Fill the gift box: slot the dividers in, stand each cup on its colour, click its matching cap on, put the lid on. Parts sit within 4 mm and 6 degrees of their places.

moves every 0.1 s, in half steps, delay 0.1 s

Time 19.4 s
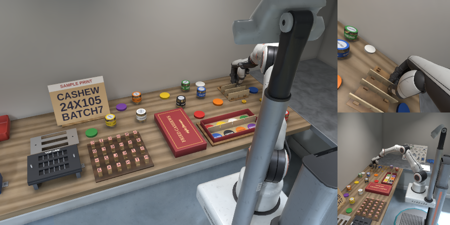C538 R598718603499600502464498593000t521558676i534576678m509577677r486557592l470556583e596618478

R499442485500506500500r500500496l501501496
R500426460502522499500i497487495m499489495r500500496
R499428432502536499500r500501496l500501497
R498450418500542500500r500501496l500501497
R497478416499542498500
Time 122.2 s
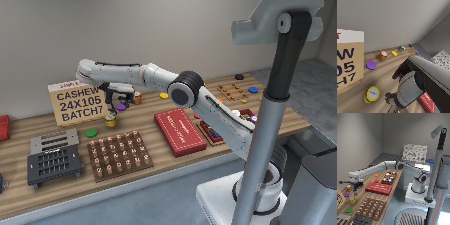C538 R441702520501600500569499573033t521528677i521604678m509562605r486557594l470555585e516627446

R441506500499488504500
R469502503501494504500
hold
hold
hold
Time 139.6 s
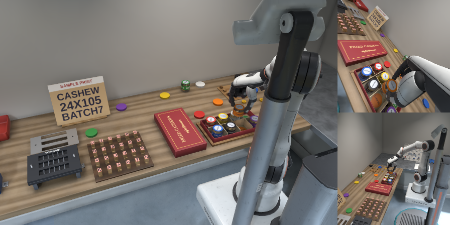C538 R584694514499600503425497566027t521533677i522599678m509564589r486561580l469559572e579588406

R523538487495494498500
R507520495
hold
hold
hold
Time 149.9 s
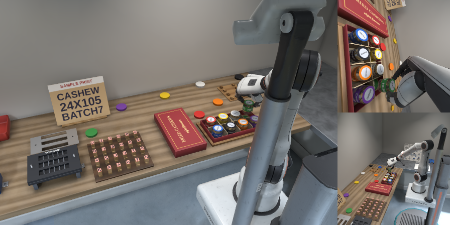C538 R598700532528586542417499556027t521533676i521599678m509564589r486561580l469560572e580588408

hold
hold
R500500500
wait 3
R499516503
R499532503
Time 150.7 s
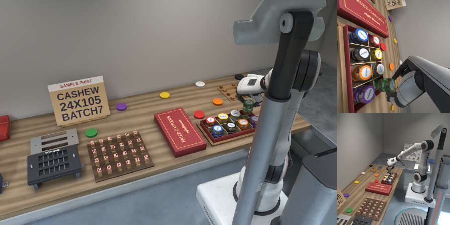C538 R598701532528586542417500556027t521533676i521599678m509564589r486561580l469560572e580588408

R499542503
R500544500500500500500
R499538498
R499526498
hold
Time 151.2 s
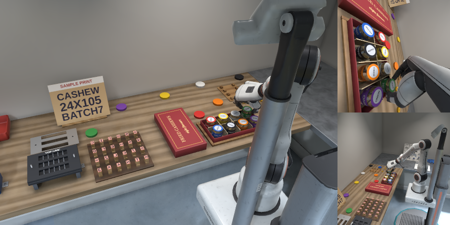C538 R597711533528587541417500556027t521533676i521599678m509564589r486561580l469560572e583588416

R500502500
hold
hold
Rt500508499i501493499
R499500498501502502500t500503500i500498500
Rt500499500i500501500
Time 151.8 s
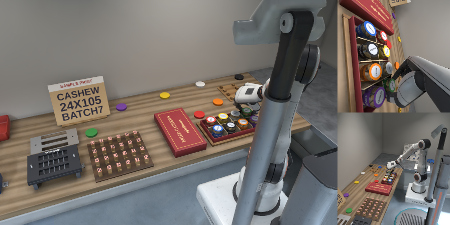C538 R597713533528587541417500556027t521533676i521599678m509564589r486561580l469560572e583588417

R500498500500500500500t500499500i500501500
R500496500t500498500i500502500
R500490500t500498500i500502500
R499472503t500497500i500503500
R495456508496500501500i500503500m500499504r500499502l500499502
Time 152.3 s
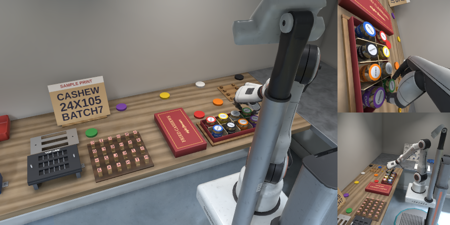C538 R597712533528587541418499557031t521531677i521602678m509564589r486561580l469560572e583588417

R477456532488502507500m500499508r500496505l501497507
R458470560481504513500m500499508r500498508l500498505
R447488577476504517500m500500509r500499505l501497505
R442502582473504520500t501500500m500499507r500500503l501498504
R441510585474506522500m500500503r500500503l501498504
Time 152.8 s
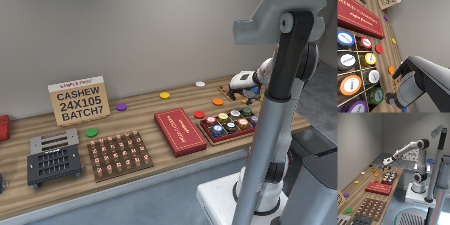C538 R589704544521593529419500558034t521529677i521605678m509563598r486558587l469557578e584588424

R442512582474506522500m500500503r500500503
R442514580477506523500r500500503l501500502
R445518577480506520500r500500503l501501502
R459526557488504515500m499499502r500500503
R474532533495502510500
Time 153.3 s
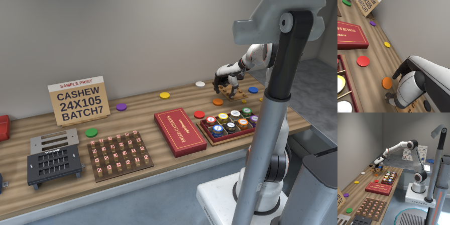C538 R572708565504600503422501562034t521528677i521605678m509563604r486557591l470555583e587598454

R489520510l500500501
hold
hold
R499498498
R500502500t500497500i500502500
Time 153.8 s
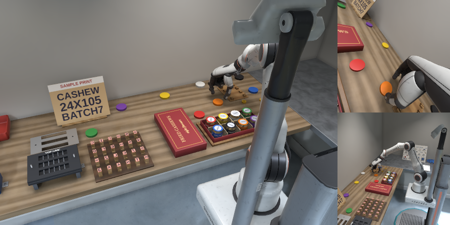C538 R568713569500600500422500563033t521529677i521605678m508561606r486557593l470555585e587602461

R500512500t500493500i500506500
R499522498
R499532496
R499536498
R501532497
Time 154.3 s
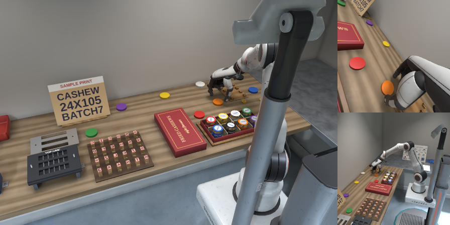C538 R568718569499600500422499563043t521522677i521611678m508561606r486557593l470555585e588603463

R501524497
R501512497
hold
hold
Rt500505500i500497500
R499500498t500507500i500494500
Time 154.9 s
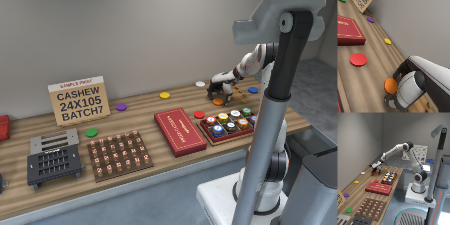C538 R568723570499600501423499563043t521522677i521611678m508561606r486557593l470555585e588605465

hold
Rt500505500i500494500
Rt500504500i500494500
Rt500504500i500494500
Rt500504500i500493500
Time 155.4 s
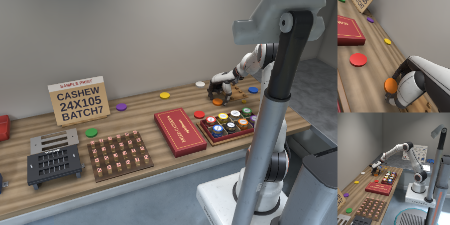C538 R568723570499600501423499563032t521529677i521605679m508561605r486557593l470555585e588605465

Rt500501500i500496499
Rt500503499i500494498m501501497r500500498l500500497
R502498495i500495499m501500496r500500496l501500496
R510480481t500505499i500494499m500500495r500500496
R519458465t501506500m500500496r500500496l501501497
R532444446
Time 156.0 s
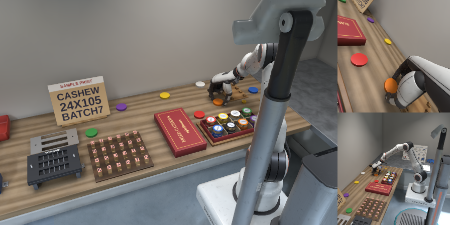C538 R569722568500600500422499563031t521530676i521603678m509562601r486557590l470555581e588604463

R538444429500500500500t501505500m500500497r499501497l500501498
R540448416
R537454408
R531460404
R529464403
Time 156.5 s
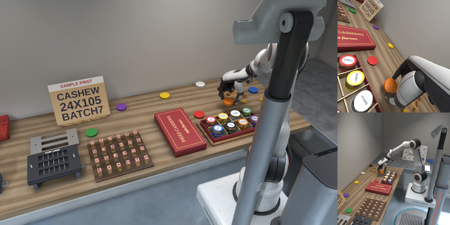C538 R578708549499600503423498563031t521530677i521602678m509562597r486558586l470557579e589593443

R525468399
R525472398
R525482398
R523496405
R517518430
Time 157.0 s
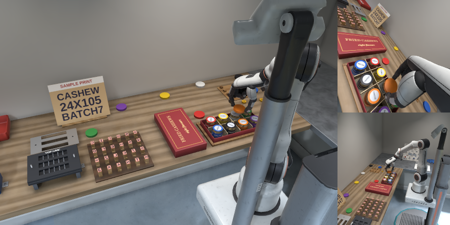C538 R586700522500600503423498563031t521530677i521602678m509562597r486558586l470557578e584588418

R511532460
R505526483
hold
hold
hold
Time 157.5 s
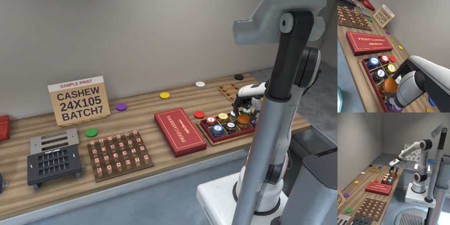C538 R589705511499600501423499563031t521530677i521602678m509562597r486558586l470557578e582588413

R500512500499498498500
R501522502497498499500t499505499i501496500l500500499
R501524502497500499500
R500518500
hold
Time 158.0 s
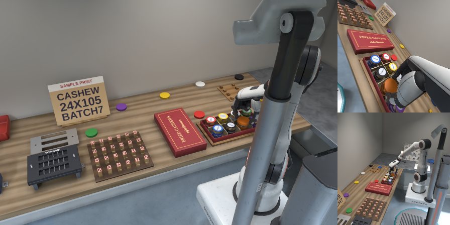C538 R589709512500600500422501563031t521530677i521603678m509562597r486558586l469557578e583588416

hold
hold
hold
R500500500t500502500i500497500
Rt500499500i500499500
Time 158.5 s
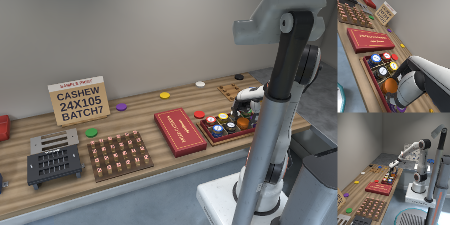C538 R589710511501600500422501563031t520530677i521603678m509562597r486558586l469557578e583588417

Ri500501500
Rt500498500i500502500
R500496500t500498500i500503500
R500490500t500497500i500503500
R494476502t500497500i500503500m500500503r500500503l500500502
R482462509500498500500t501498500m500500505
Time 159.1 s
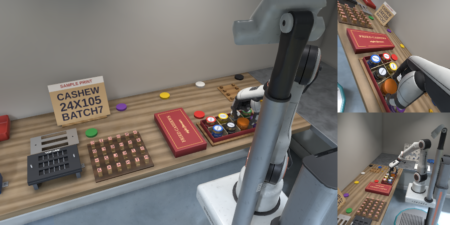C538 R588709512501600500422501563037t520526677i521607679m509562597r486558586l469557578e583588416

R458458526500494500500m500500506r500500503l500500504
R436466540500492500500m500500505r500500503
R422484549500488500500r500500503
R416498551501486502500i500499500m500500502r500500503l501500502
R416506551503486503500
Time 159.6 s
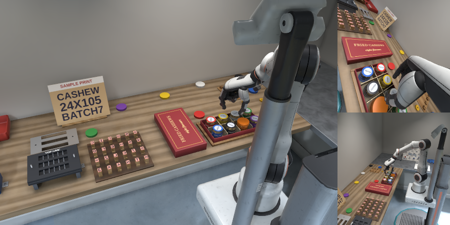C538 R573701521501600499417502556038t521525677i521608679m509561605r486558591l469557582e583588417

R416508551503486503500r500499502l501499501
R416510551503488503500l501499501
R416514551503488503500
R420522550503488503500
R429532545503488503500
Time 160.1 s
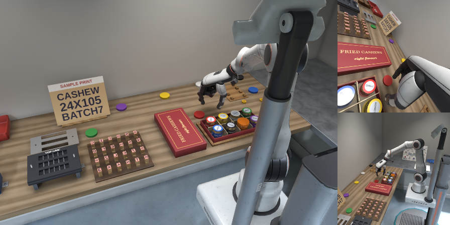C538 R550704535501600500411501546038t521525677i521608679m509561605r486557594l470556584e582590432

R449542531501492504500
R476542515
R491526505503500503500
hold
hold
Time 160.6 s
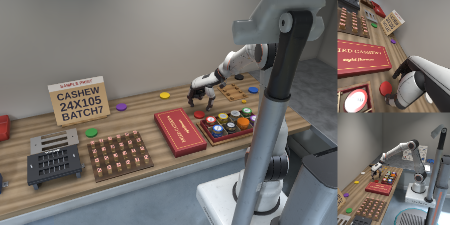C538 R540713541500600500409500541038t521525677i521608679m509561605r486557594l470556584e579594445

hold
hold
hold
R501512497t500497500i500503500
R501524497
R501534497500498500500
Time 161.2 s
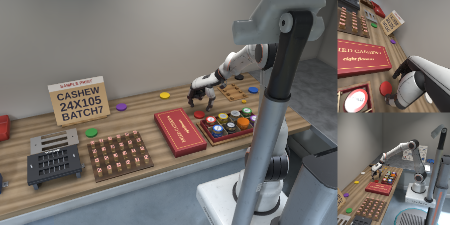C538 R540714541500600501409499541039t521525677i521608679m509561605r486557594l470556584e579594445

R501536497
R501532497
R501524497
R502512499
hold
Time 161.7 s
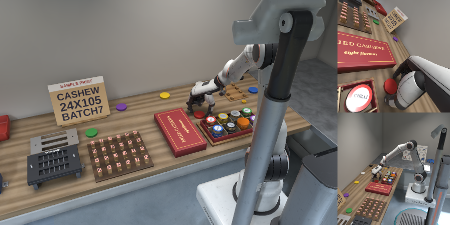C538 R540723541500600500409500540042t521523677i521610679m509561605r486557594l470556584e579596450

R501500497
Ri500501500
Rt501505500i500496500
Rt500507500i500494500
R500500500500502500500
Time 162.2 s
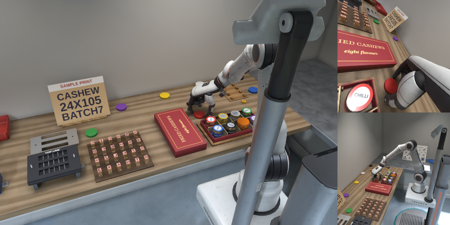C538 R540723541499600501409499540041t521523677i521610679m509561605r486557594l470556584e579596451

Rt500506500i500493500
Rt500505500i500493500
R501500497t500505500i500493500
Rt500503499i500495499
Rt501504499i501494499m500500496r500501497l500500497
Rr500500496
